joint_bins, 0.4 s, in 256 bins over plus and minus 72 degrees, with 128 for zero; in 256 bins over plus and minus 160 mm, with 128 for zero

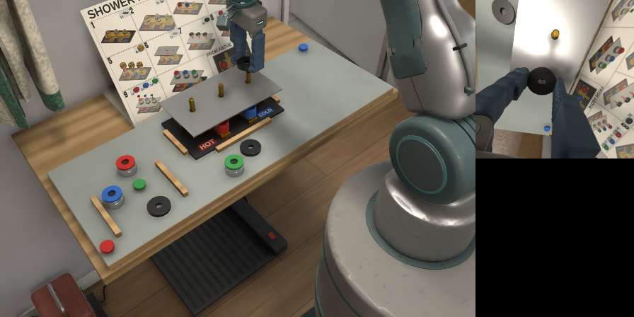R joints 5 34 102 1 39 80, 598 -50 154, 8 0 -100, 99 7 8, 45. Torso joints 185. Camera -152 469 773, 57 -38 -73, -58 -81 -4

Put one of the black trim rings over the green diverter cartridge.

128 130 127 127 127 131 107 128
